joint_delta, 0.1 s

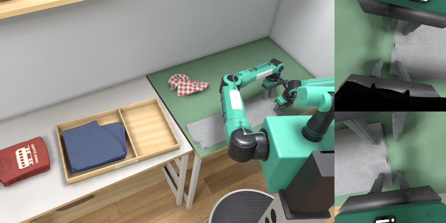R joints 96 37 -117 111 -103 60 -126, 550 -140 795, 16 8 -98, 41 -91 0, 40. L joints 83 -2 -94 57 96 -84 -98, 641 -103 811, -16 -7 -98, -40 91 0, 41. Torso joints 560. Base. Camera -616 614 2166, 64 -5 -76, -4 -100 3

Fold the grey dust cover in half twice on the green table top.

R499499500497499500499499 L500500500499500500499500 B500500500
